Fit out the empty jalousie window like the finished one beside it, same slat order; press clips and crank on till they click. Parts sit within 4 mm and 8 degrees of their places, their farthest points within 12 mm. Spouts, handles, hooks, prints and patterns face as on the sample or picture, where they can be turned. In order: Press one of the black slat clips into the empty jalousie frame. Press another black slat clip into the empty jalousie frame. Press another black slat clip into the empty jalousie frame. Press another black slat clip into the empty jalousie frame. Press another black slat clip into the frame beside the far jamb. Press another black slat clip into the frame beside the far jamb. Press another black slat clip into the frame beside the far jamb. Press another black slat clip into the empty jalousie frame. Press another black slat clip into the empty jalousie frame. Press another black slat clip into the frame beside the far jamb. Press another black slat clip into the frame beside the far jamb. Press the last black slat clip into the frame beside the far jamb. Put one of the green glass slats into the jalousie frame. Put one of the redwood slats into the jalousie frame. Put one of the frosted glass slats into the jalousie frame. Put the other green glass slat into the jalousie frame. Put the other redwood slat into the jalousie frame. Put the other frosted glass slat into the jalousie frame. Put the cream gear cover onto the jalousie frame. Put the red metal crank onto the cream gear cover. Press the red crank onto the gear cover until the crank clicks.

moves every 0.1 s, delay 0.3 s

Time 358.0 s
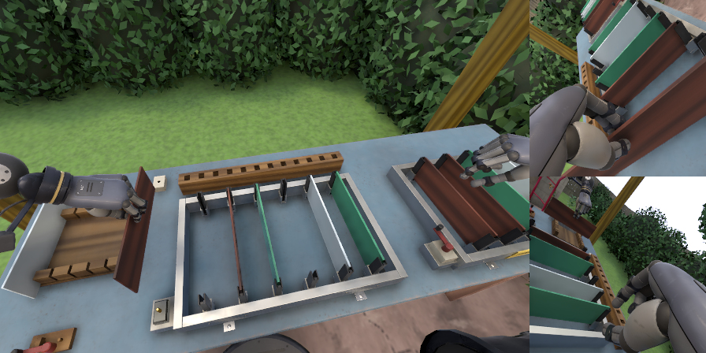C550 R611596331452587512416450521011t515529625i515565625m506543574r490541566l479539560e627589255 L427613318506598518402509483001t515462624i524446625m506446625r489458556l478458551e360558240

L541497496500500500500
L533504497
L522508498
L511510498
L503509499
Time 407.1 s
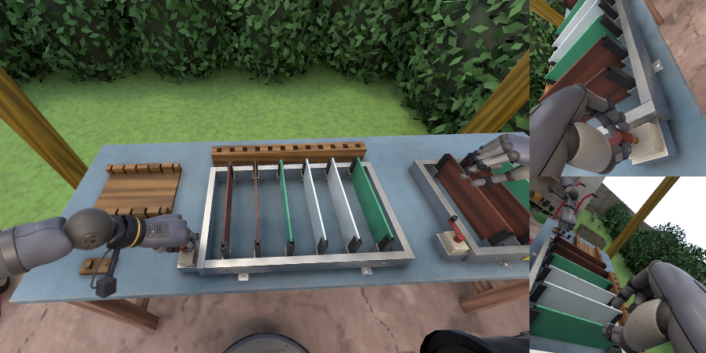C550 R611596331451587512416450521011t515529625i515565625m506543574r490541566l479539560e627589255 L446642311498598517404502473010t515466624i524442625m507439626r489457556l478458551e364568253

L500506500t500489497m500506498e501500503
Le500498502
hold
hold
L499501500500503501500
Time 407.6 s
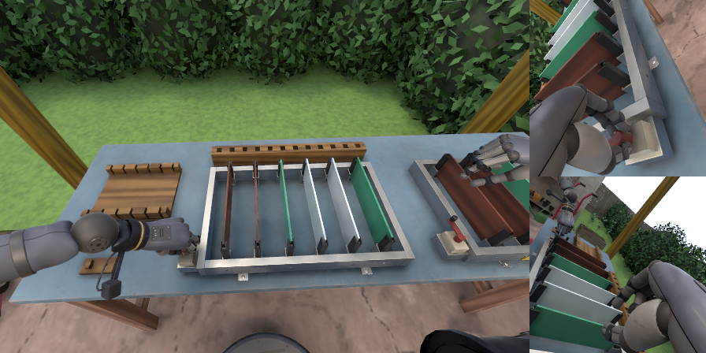C550 R611596331451587512416450521011t515529625i515565625m506543574r490541566l479539560e627589255 L446645311498599517404502473011t515466624i523441625m506439626r489457556l478458551e365569254

L499501500500506500500
hold
hold
hold
Lt500495499i500503500m500503499
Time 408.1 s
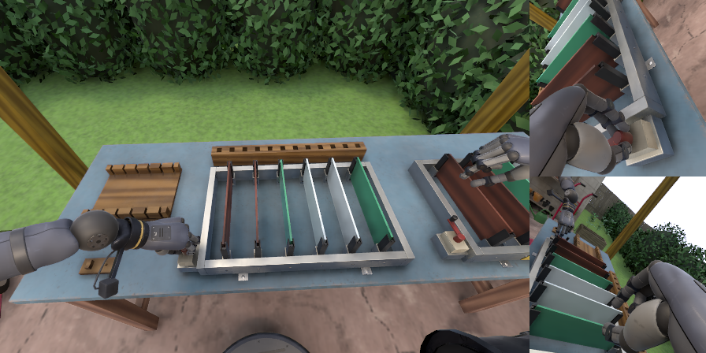C550 R611596331451587512416450521011t515529625i515565625m506543574r490541566l479539560e627589255 L446645311498598517403502478011t515466624i523441625m506439626r489457556l478458551e365568255

Lt500501500i500501500m500501500
Lt500502500i500498500m500499500
Lt500503500i500497500m500497500
Lt500503500i500496500m500496500
Lt500506500i500493500m500493500r500501502l500501501
Li500494500m500495499r500500504l501502505
Lm501498499r500501504l500501504
Lr500502506l501502504
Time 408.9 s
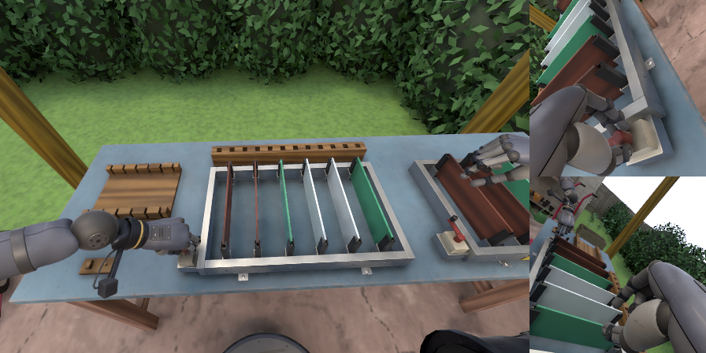C550 R611596331451587512416450521011t515529625i515565625m506543574r490541566l479539560e627589255 L446645311498598517402502478016t515468624i524439625m506437626r489457556l478458551e365568255

Lr500502505l501501504
L500496500r500501504l501501504
L500491500l500499503
L503488501r500500502l500500502
L509488502
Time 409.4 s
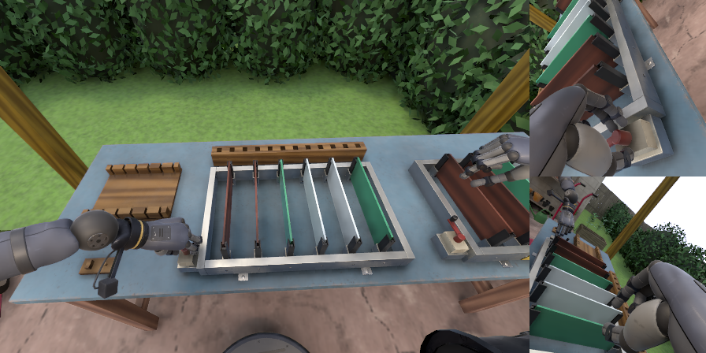C550 R611596331451587512416450521011t515529625i515565625m506543574r490541566l479539560e627589255 L446646311498598517402502478027t515474624i524432626m506432625r490459563l478461556e365568255

L512491503
L512496503
L508498502
L503499501
L501500500
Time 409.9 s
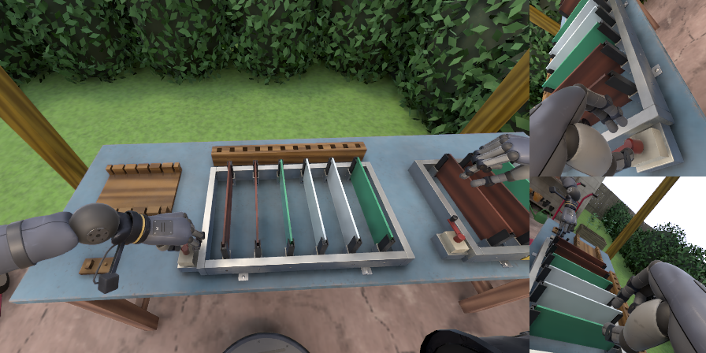C550 R611596331451587512416450521011t515529625i515565625m506543574r490541566l479539560e627589255 L449640312498598517402502478027t515474624i524432626m507432625r490460566l478461560e365568257

hold
hold
L500503500
L499506500
L499507500
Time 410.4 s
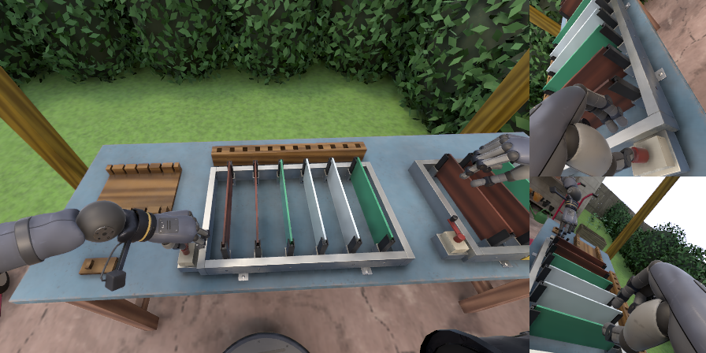C550 R611596331451587512416450521011t515529625i515565625m506543574r490541566l479539560e627589255 L451640313498598517402502478027t515474624i524432626m507432625r490460566l478461560e366568258

L500507500
L500511500
L499515501t501501501
L498515501499501500500
Lt502500501
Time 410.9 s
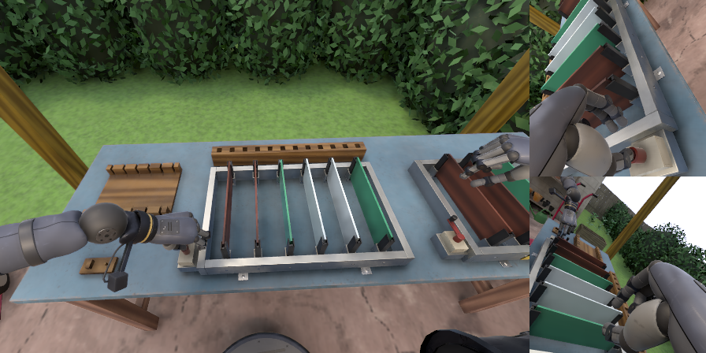C550 R611596331451587512416450521011t515529625i515565625m506543574r490541566l479539560e627589256 L451641313498598518402502478027t514474624i524432626m507432625r490460566l478461560e366569259

hold
Lt503500501
L498513502
L498506502t503501502
L498498502t503501502
L498486502500500498500
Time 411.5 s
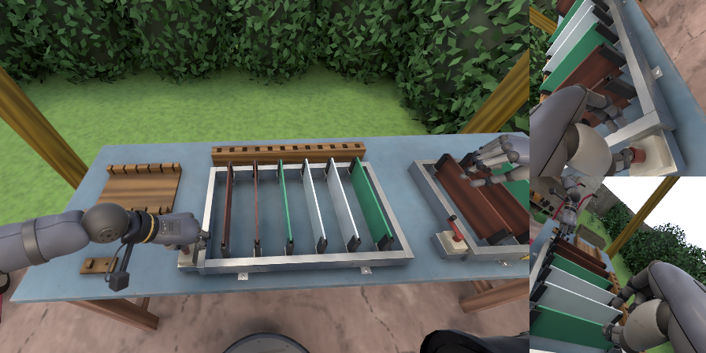C550 R611596331451587512416450521011t515529625i515565625m506543574r490541566l479539560e626589256 L451642313497598518402500479027t514474624i524432626m507432625r490460566l478461560e367569260

L496476503e496486496
L490471506t499500499
L483470511
L479472515
L480475515
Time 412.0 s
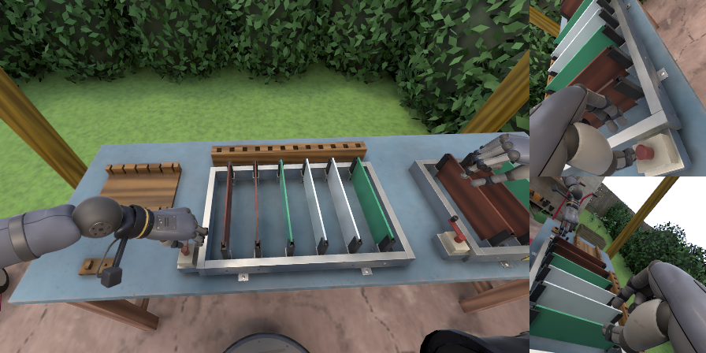C550 R611596330452587512416450521011t515529625i515565625m506543574r490541566l479539560e627588255 L450636313498599517402501479028t517475626i524432626m507432625r490460566l478461560e366566258

L485481511
L491487506
L496494502
hold
hold
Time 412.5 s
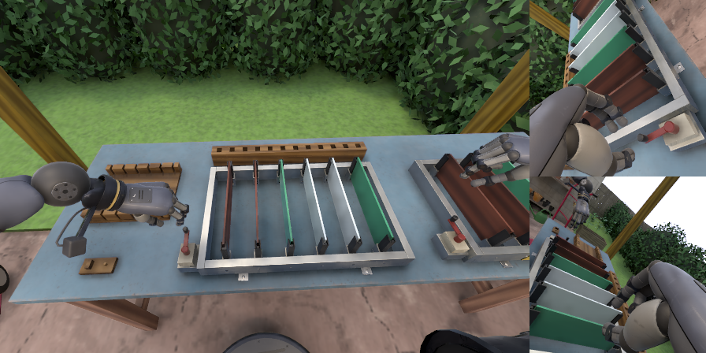C550 R611596331452587512416450521011t515529625i515565625m506543574r490541566l479539560e627588255 L441622320498599517402502479027t516475624i524432626m507432625r490460566l478461560e364560254

hold
L500500500
L500500500
hold
hold
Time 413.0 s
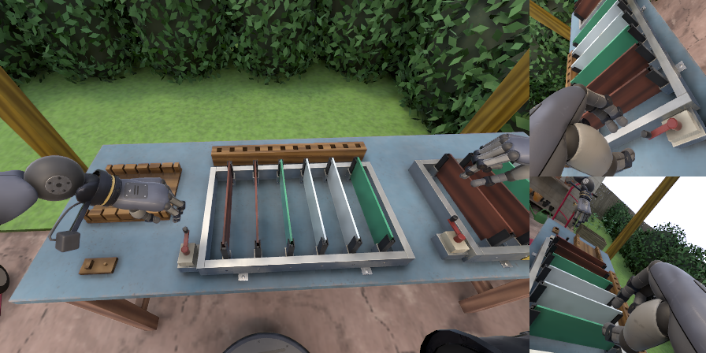C550 R611596331451587512416450521011t515529625i515565625m506543574r490541566l479539560e627589255 L440620321498599517402502479027t516475624i524432626m507432625r490460566l478461560e363559253

hold
hold
hold
hold
hold
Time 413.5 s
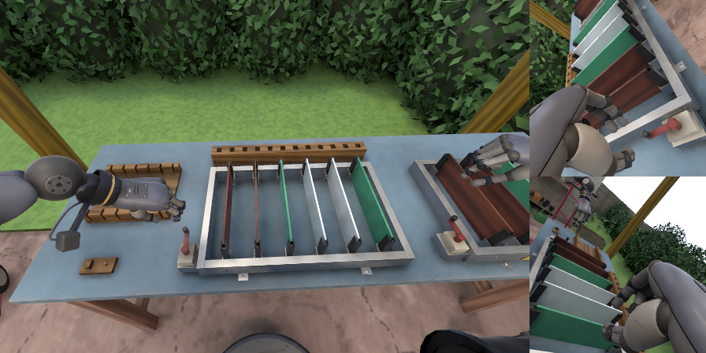C550 R611596331451587512416450521011t515529625i515565625m506543574r490541566l479539560e627589255 L440620321498599517402502479027t516475624i524432626m507432625r490460566l478461560e363559253

done
